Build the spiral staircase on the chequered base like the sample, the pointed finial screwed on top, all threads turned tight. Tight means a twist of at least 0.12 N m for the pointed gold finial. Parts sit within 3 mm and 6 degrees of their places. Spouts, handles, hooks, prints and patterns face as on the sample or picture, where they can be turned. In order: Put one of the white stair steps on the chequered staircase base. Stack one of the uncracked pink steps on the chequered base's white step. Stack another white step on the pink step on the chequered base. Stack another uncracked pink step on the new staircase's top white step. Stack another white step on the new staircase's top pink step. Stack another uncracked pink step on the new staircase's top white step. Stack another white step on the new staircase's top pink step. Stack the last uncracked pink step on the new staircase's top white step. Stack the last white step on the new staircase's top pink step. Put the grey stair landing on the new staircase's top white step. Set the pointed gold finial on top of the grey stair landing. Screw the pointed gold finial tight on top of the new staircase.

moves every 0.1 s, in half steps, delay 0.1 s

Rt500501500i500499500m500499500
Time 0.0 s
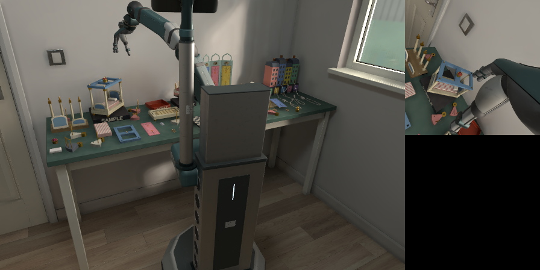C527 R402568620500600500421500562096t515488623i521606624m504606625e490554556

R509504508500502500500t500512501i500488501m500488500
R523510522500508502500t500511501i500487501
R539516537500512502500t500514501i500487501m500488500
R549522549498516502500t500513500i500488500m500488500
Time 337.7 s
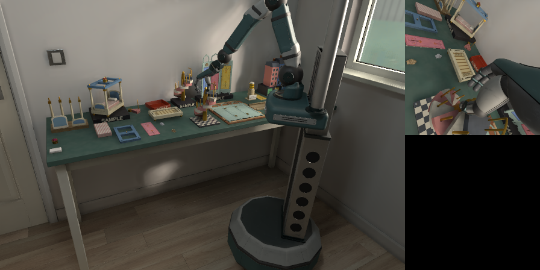C527 R510621630500600500412500547035t515523624i521573625m504574625e587501594

R504500528
R479500518
R474502504500498500500
R477500495500496500500
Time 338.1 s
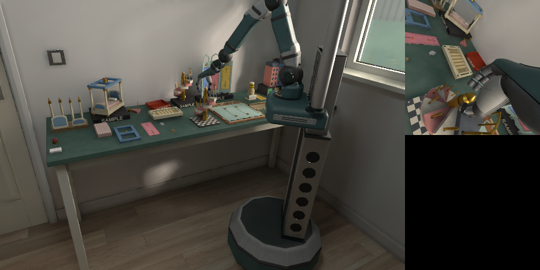C527 R510621635500600500413500550041t514517624i521573625m504574625e587501596

R470500497500494500500t501505500
R463500500t501508500
R473500485500494500500t500511500
R493500470500492500500t498512499
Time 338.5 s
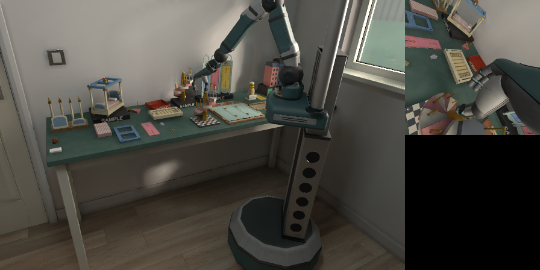C527 R504621634500600500412501547042t517516625i521573625m504574625e584503596

R524498475t499504499
R545498490500504502500t499499500
R546500515500510502500t499497500
R534500530500510500500
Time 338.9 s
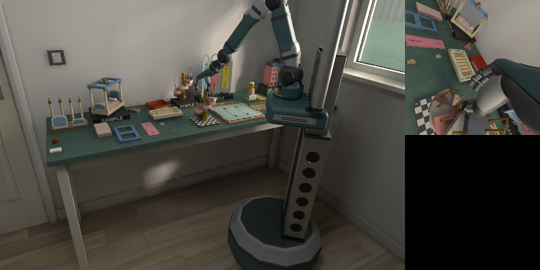C527 R510621630500600500412500547036t515523624i521573625m504574625e587501594

R504502528t500498500
R479502518
R474500504500498500500
R477498495500496500500
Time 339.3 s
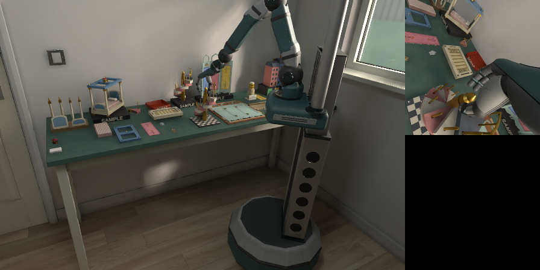C527 R510621635500600500413500549041t514517625i521573625m504574625e587501596

R470500497500496500500t501505500
R463500500500496500500t501508499
R473498485502494500500t500511499
R493500470502492500500t498511499
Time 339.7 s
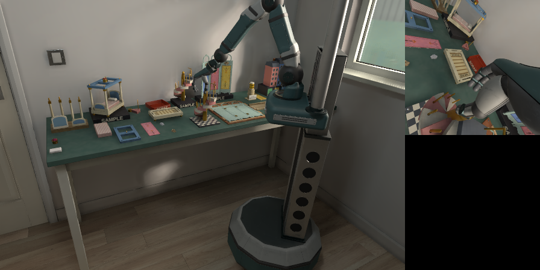C527 R504621634501600500412501547042t517517625i521573625m504574625e584503596

R524500475500498500500t499504500
R545500490500504500500t499499500
R546500515500508500500t499497500
R532500530500510500500
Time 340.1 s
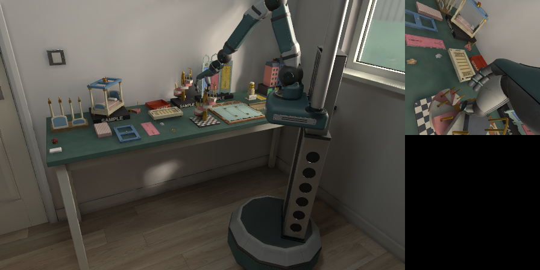C527 R510621630500600500411500546036t515523624i521573625m504574625e587501594

R504500528
R479500518
R474500504500498500500
R477498495500496500500
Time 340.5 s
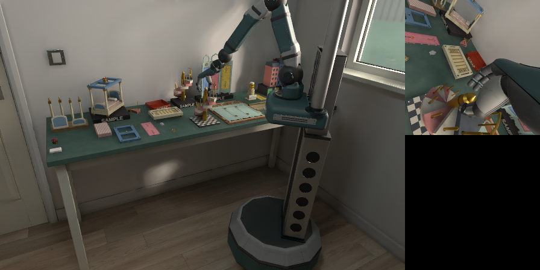C527 R510621635500600500413500549041t514517624i521573625m504574625e587501596

R470500497500496500500t502505500
R463500500500496500500t502508500
R473500485502494502500t500511499
R493500470501492502500t498512499
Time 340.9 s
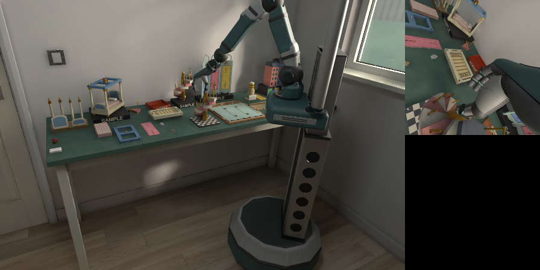C527 R504621634501600500411501547042t517517625i521573625m504574625e584503596

R524498475500498500500t499504499
R545500490500504500500t499499500
R543500510500508500500
R531500524500508500500t499497500
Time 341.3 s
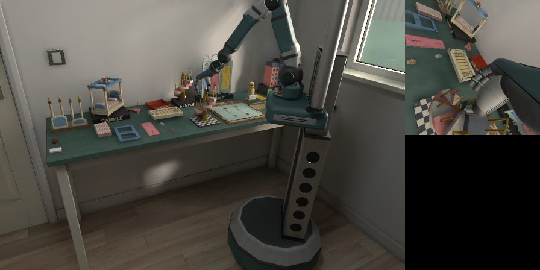C527 R510621630500600500411500546036t515523624i521573625m504574625e587501594

R516500518
R505500507t500499500
hold
hold
R487500511500502500500
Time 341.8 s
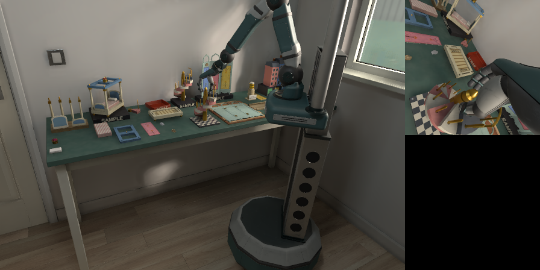C527 R513621633500600500413500549038t515521624i521573625m504574625e589500594

R476500517
R475500509500498500500
R476500497500496500500
R470500495500496500500t501506500
